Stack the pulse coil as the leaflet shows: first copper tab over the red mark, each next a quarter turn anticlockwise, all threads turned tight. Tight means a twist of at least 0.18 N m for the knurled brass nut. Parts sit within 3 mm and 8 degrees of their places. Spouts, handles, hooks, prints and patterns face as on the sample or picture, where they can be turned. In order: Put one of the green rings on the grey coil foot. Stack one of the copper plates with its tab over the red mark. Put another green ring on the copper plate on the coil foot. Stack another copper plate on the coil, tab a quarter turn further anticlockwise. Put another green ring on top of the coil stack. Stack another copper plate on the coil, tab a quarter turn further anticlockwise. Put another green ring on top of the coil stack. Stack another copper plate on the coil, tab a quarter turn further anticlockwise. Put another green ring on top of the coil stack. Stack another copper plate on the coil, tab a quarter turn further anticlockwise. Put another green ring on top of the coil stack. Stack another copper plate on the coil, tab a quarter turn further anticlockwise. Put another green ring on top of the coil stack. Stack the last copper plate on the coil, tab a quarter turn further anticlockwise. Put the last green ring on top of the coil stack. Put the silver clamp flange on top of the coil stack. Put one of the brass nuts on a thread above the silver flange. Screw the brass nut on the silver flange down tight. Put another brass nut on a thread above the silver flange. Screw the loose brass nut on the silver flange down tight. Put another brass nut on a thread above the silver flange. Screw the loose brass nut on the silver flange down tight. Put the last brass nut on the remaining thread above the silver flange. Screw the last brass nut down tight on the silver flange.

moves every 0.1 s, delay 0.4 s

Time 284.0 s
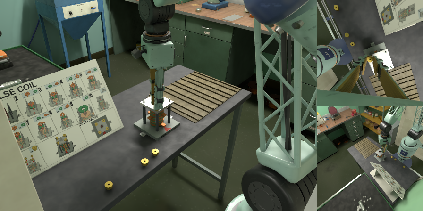C533 R498634463500600500477500597024e547468393

R500500500500502500511
hold
hold
hold
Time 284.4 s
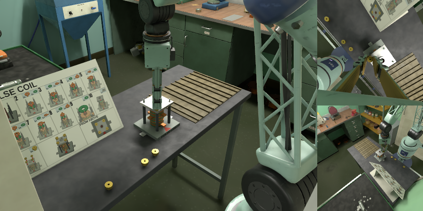C533 R498634463500600500497500600024e547468393

hold
hold
hold
hold
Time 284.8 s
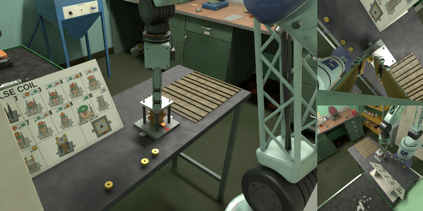C533 R498634463500600500498500600035e547468393

R500494499500499500507
R500489497500497500500
R500486489500492500500
R499488481500486500500
R498495468500478500500
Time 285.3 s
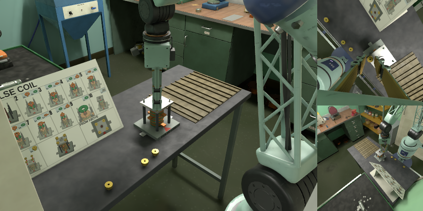C533 R498633463500600500498500600035e547468393

R497505460500471500500
R498516455499467500500
R498526456499467500500
R498537463499472500500
